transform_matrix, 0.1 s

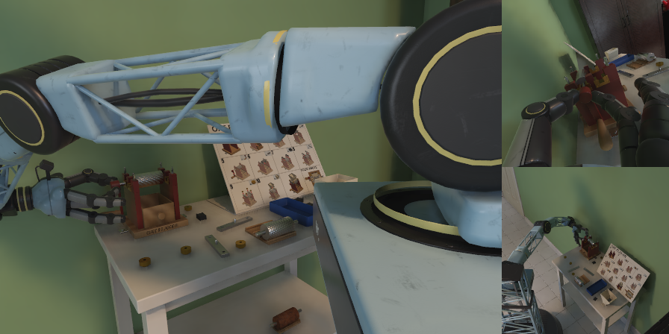R 675 -511 927, -80 -60 -2, -52 71 -47, 15, tips 0 -21 175, 30 94 176, 0 18 178, -30 94 176. Base. Camera 216 295 1155, 9 -97 -22, -100 -9 -4
matrix: -0.299 -0.518 -0.802 0.675 0.368 0.713 -0.597 -0.511 0.881 -0.473 -0.023 0.927; gripper: 0.015; thumb: 0.000 -0.021 0.175; index: 0.030 0.094 0.176; middle: 0.000 0.018 0.178; ring: -0.030 0.094 0.176
base: 0.000 0.000 0.000

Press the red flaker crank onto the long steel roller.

matrix: -0.300 -0.517 -0.802 0.673 0.367 0.713 -0.597 -0.513 0.881 -0.473 -0.024 0.928; gripper: 0.000; thumb: 0.000 -0.001 0.166; middle: 0.000 -0.015 0.161
